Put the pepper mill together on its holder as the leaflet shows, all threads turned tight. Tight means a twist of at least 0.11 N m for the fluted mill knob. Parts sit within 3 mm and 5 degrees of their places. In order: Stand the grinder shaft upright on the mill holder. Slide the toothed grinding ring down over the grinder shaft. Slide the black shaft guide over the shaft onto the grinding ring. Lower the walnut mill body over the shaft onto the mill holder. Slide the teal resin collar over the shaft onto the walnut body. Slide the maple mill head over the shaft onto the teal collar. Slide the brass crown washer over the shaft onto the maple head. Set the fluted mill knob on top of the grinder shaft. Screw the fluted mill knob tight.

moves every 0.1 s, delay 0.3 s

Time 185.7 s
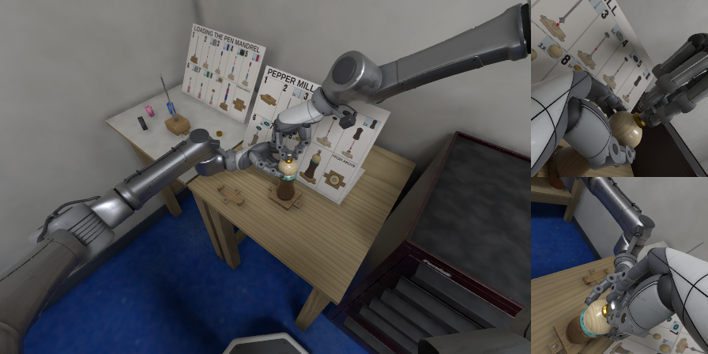C550 R516605362500600500402500517009t516534634i528560636m506559635r488547560e606512322 L515619363581502441441500419046t513481634i525419635m507419635r489453560e407605303

Rt500498500i500503500m500504500 Lt502478495
Rt499495499i499508499m500510500r500498503 Lt502478496
Ri499508500m501512501r500499505 Lt502478496
Rt500498500i498506500m501507501r500499506 Lt502478496m499512497
R499499499500499500500t500502501m501502501r501499506 Lt502478496
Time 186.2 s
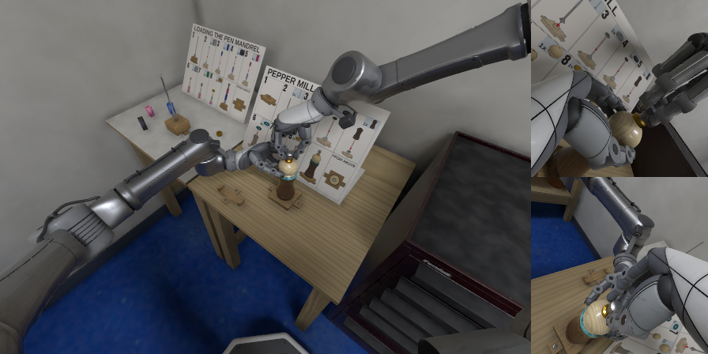C550 R516605363500600500402500518015t515531634i528563636m506562634r488547560e606512322 L515619363581502442442500419046t513481634i525419635m507418635r489453560e407605303

R499499499500492500500r501499505 Lt502478496
R500499498500483500500t501503500m500499500r501498504 Lt502478496i500509499
R500500498500469499500r500499503 Lt501478496
R499500499500457499500 Lt501478496
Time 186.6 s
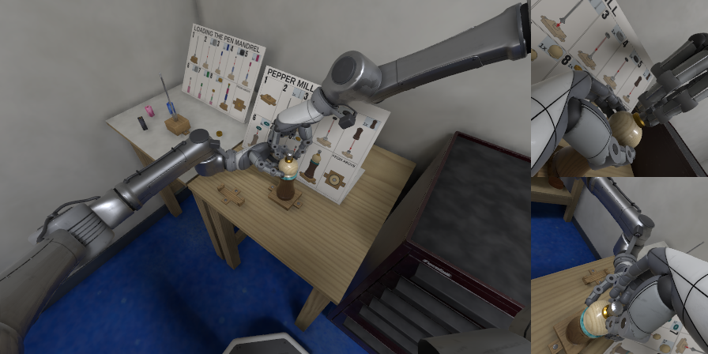C550 R516605363500600500401500515025t515529634i526570636m507570635r489545567e606514323 L515619363581502442442500419046t513481634i525419635m506418635r489453560e407605303

R499500499500451500500t500501500 Lt501478495
R499499498499452500500 Lt501478495
R499499498499463500500 Lt501478495
R499499498500476499500 Lt501478495
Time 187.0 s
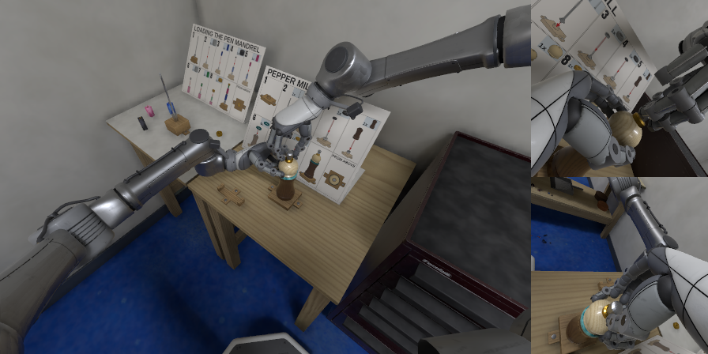C550 R516605362500600501407500464023t515531634i526570636m507570635r489544571e601524329 L515619363581502442442500419046t513481634i526419636m506418635r489453560e407605303

R500499498500488499500 Lt501479495
Lt501479495
Lt501479495
Rt500501500i500497500m500498500 Lt501479495i498509498
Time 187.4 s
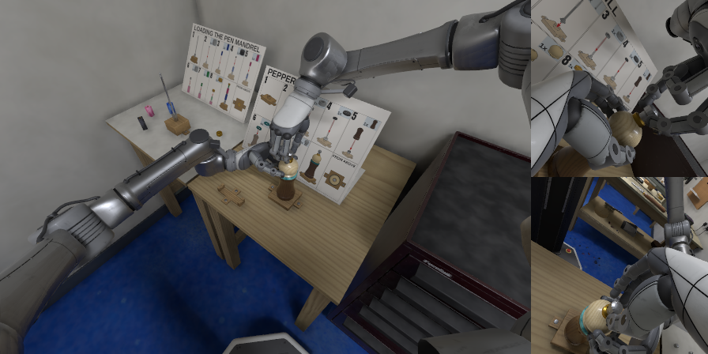C550 R516605362499600500435500424022t515531634i526570636m507570635r489544571e593527334 L515619363581502442442500419046t513481634i526419636m506418635r489453560e407605303

Rt501505500i500494500m500495500 Lt501479496
Ri500494500m500495500 Lt501479496
Rt500499500i500494500m500495500 Lt501478496
Rt500499500i500494500m500495500 Lt501478496
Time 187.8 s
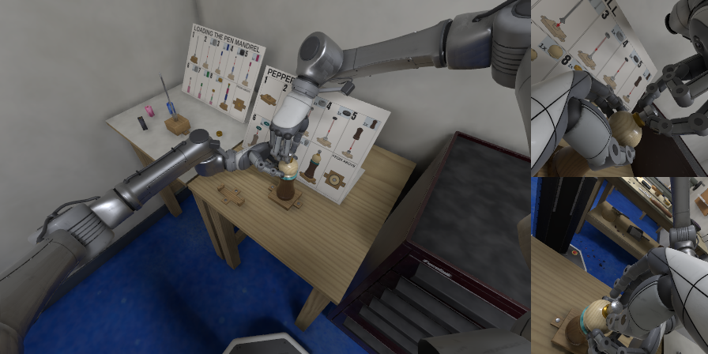C550 R516605362500600500436500424020t515532634i526568636m507568635r489544571e592527334 L515619363581502442442500419046t513481634i526419635m506418635r489453560e407605303

Ri500493500m500495500 Lt501478496
Ri500497500m500495500 Lt501478496
Ri499499499m500494500 Lt501478496
Rt501508498i499494498m500497498 Lt501479496
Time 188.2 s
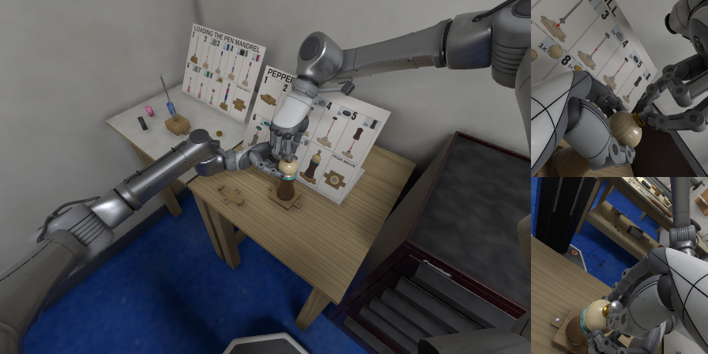C550 R516605362500600500436500424014t515531635i526561636m507562636r489544571e592527334 L515619363581502442442500419046t513481634i525419635m506418635r489453560e407605303

Rt502519495i498489496m499494496r500500497 Lt501479496
R500500499500502500500t502523493i497487496m499492495 Lt501479496
R499499499500510500500t502522493r500500497 Lt501479496
R499499499500518500500t502521493i496487495m500491496r500500497 Lt500479496
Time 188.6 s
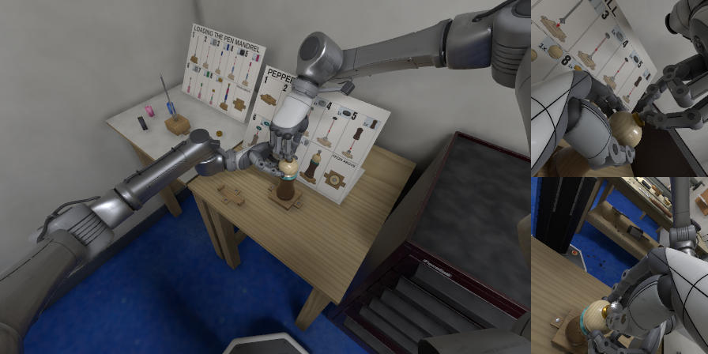C550 R516605362500600500436500424011t516532634i527560636m507560635r489544571e592527334 L515619363581502442442500419046t513481634i525419635m506418635r489453560e407605303

R500499499500522500500t502521493r500500497e513494493 Lt500479496
R500499499501524500500t502523492i497486494r500500497 Lt500479496
R500499499501525500500t502526491i497485494m499490495r500501497 Lt500479496m500512496
R500499499500524501500t503529489m499488493r500501497 Lt500479496
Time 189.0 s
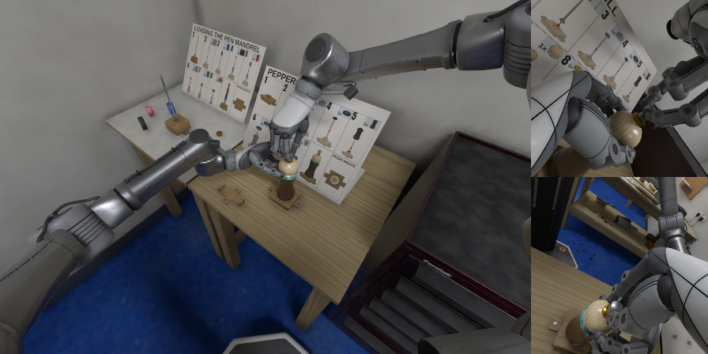C550 R516605362500600499420500440009t516533634i526559636m507559635r489544566e597525331 L515619363581502441441500419046t513481634i525419635m506418635r489453560e407605303

R500499499500524501500t503529489i495486494m499486493r500501497 Lt500479496
R499499499501524500500t503528489r500501497 Lt500479496
R499499499501524500500t503528489 Lt500479496
R499499499500524500500t503528489r500501499 Lt500479496
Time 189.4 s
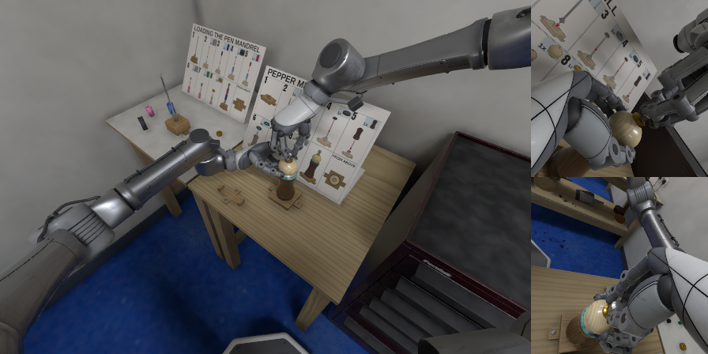C550 R516605362500600499404500473008t516534634i528557636m507560635r489545562e604521327 L515619363581502441441500419046t513481634i525419635m506418635r489453560e407605303

R500499499500522500500t502528489m499484492r500501499 Lt500479496
R500499500501518500500t502528489i497488495 Lt500479496
R500499500501511500500t502528489i497489495 Lt500479496
Rt502528489m497484492 Lt499480496i499510499
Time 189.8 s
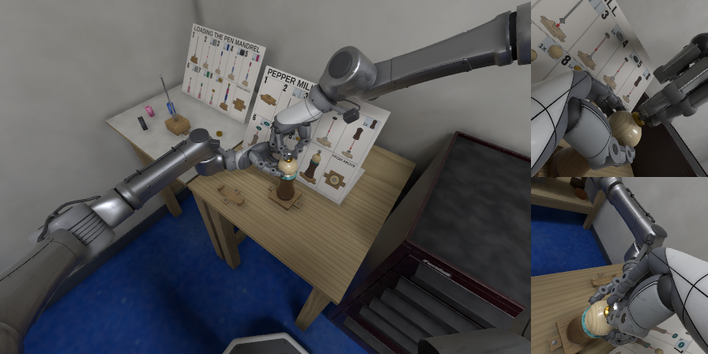C550 R516605362500600499400500508008t516535634i525556635m507562636r489546560e606515323 L515619364581502441441500419046t514480634i525419635m506418635r489453560e407605304

Rt502528489i497490496 Lt499480496m500513496
R500499499500500500500t502528489m497482490 Lt499480496
Rt502527489i497491496 Lt499481496i499511498
R499499499t501520493i498493497m502486493 Lt499485497i499509499m500510497
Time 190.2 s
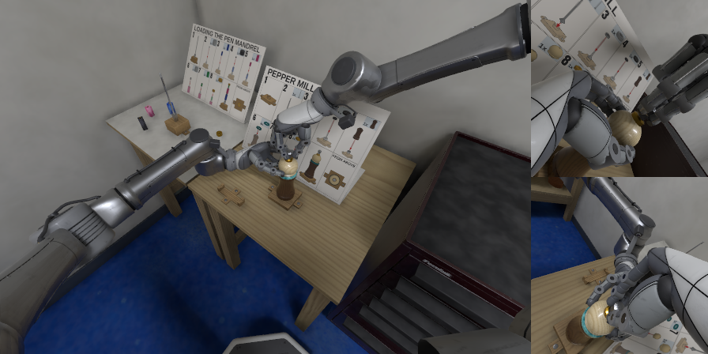C550 R516605362500600500402500518007t516535634i525555635m506562636r489546560e606512323 L515619364581502441441500419046t514479634i525418636m506417635r489453560e407605304

Rt500506499i499497499m505497499 Lt500495499i500503499m500503499
Rt500498500i500499499m503503501 Lt500499500i500499500m500499500
Ri499499499m501502500 Lt500499500
Rt500499500i499500499m500501500 Lt500501500i500499500m500499500
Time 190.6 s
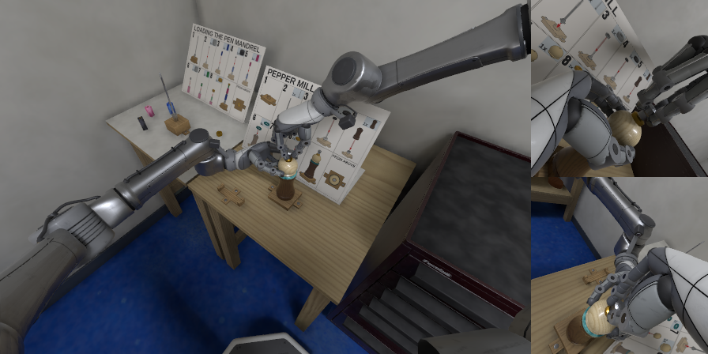C550 R516605362500600500402500518007t516536634i527556635m504561636r489546560e606513322 L515619364581502442442500419047t513481634i526418636m506418635r489453560e407605303

Rt500499500i499501500m500501500 Li500499500m500499500
Rt500497500i500503500m500503500 Lt500503500i500497500m500497500
Rt499494500i500509500m500507500r500499503 Lt499507500i500493500m500493500r500501503
Rt499492500i501518500m501510499r500499506 Lt498509500i500490500m500490500r500501505
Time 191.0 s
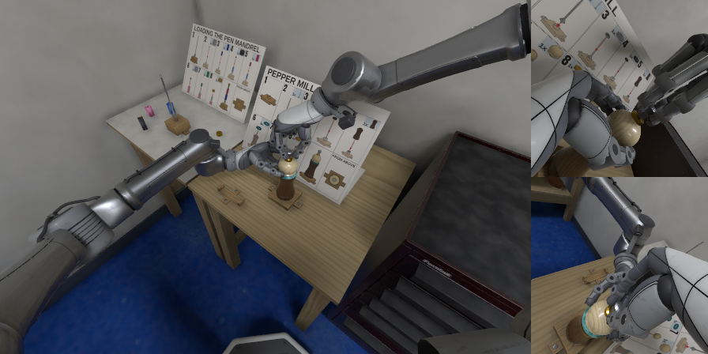C550 R516606362500600500402500518011t516533634i526557635m505564636r489546560e606513323 L515619363581502442442500419050t513482634i526416636m506415635r489453560e407605303

Rt499491500i499518500m501510499r500499506 Lt498511500i500490500m500490500r500501506
Rt499491500i499515501m502509500r500499506 Lt498510500i500492500m500492500r500501506
Rt499495500m501506500r500499505 Lm500496500r500501505
Rt500498500r500498505 Lr500502504
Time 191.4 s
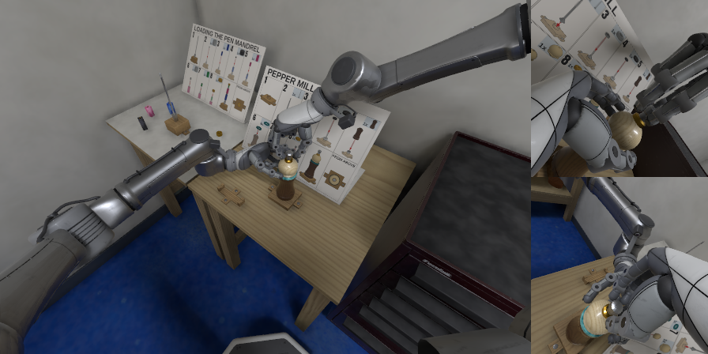C550 R516605363500600500402500518032t514525634i526572635m505574635r489545565e606513323 L515619363581502442442500419069t512490634i526406636m506405635r489454565e407605303

Rt500501500r500499503 Lt500501500r500501503
R499497499t500502500 L498499500
R499485499 L491498505r500500501
R500472499 L483498510
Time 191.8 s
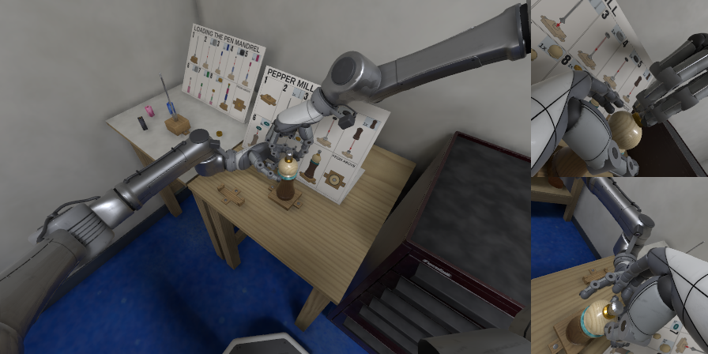C550 R516605362500600500402500518043t514520634i525580636m506580635r489543571e606513323 L515619363581502442442500419080t511497634i526401636m506401635r489456570e407605303

R500464498 L477499514e501493506
R499460498 L473498518
R499463499 L471498519
R499471499 L472499518
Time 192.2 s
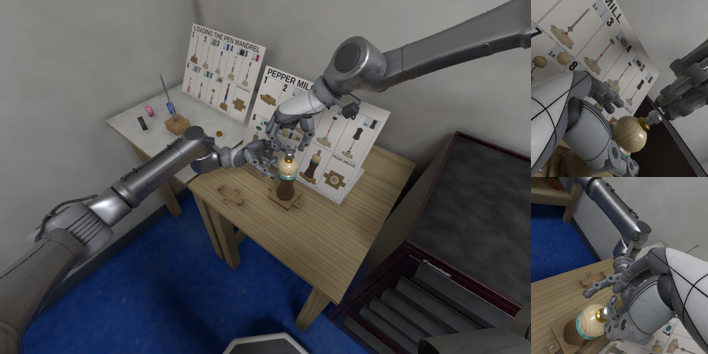C550 R516595362500600500402500518042t514522634i525580636m506580635r489543571e606507319 L509619368581502442442500419080t511497634i526401636m506401635r489456571e406604304

R500484499 L477498515
R500494499 L483498511
L491499505
hold
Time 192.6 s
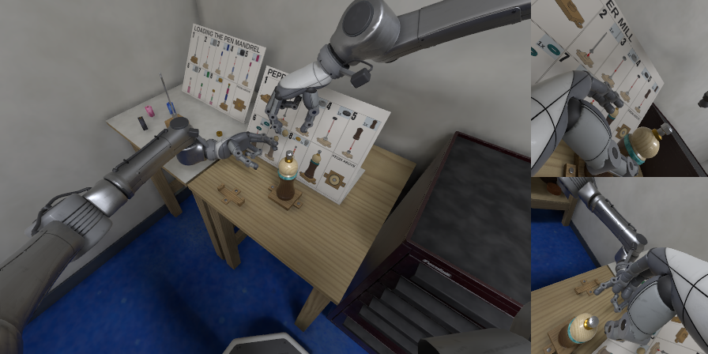C550 R516583363500600500402500518042t514522634i525580636m506580635r489543571e607500316 L497618376581502442442500419080t511497634i526401636m506401635r489456571e407601307

hold
hold
L499499499
hold
hold
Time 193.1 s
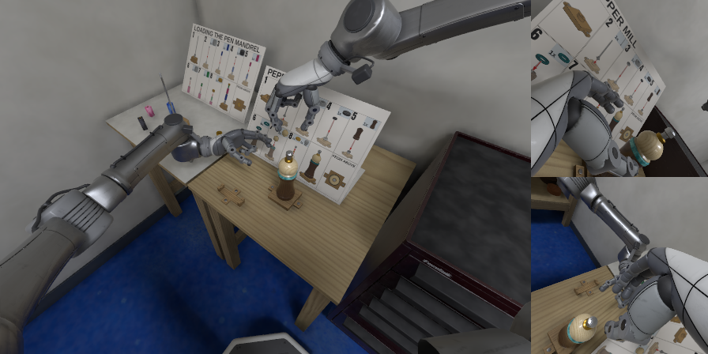C550 R516583362500600500402500518042t514522634i525580636m506580635r489543571e607500315 L495618378581502442442500419080t511497634i526401636m506401635r489456571e407600308

hold
hold
hold
hold
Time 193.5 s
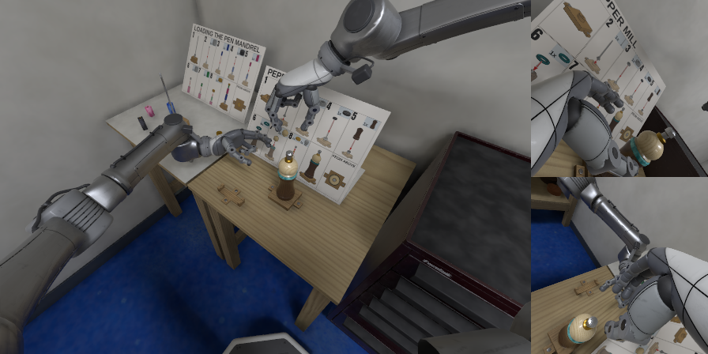C550 R516583362500600500402500518042t514522634i525580636m506580635r489543571e607500315 L495618378581502442442500419080t511497634i526401636m506401635r489456571e407600308

hold
hold
hold
hold
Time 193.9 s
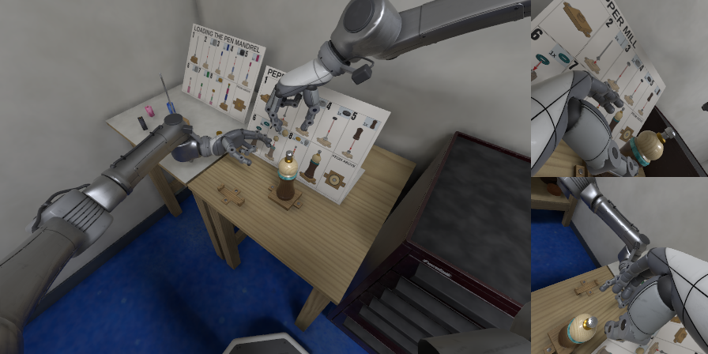C550 R516583362500600500402500518042t514522634i525580636m506580635r489543571e607500315 L495618378581502442442500419080t511497634i526401636m506401635r489456571e407600308

hold
hold
hold
hold
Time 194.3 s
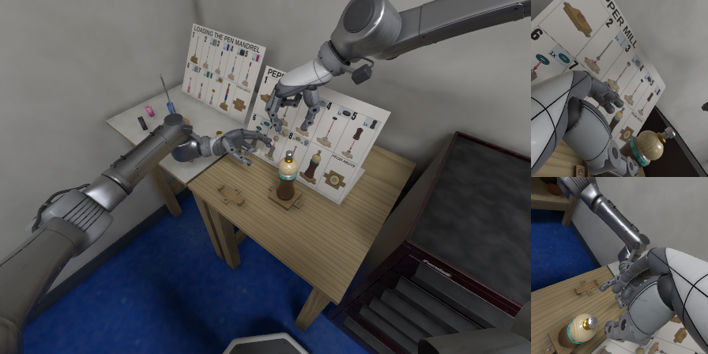C550 R516583362500600500402500518042t514522634i525580636m506580635r489543571e607500315 L495618378581502442442500419080t511497634i526401636m506401635r489456571e407600308

done
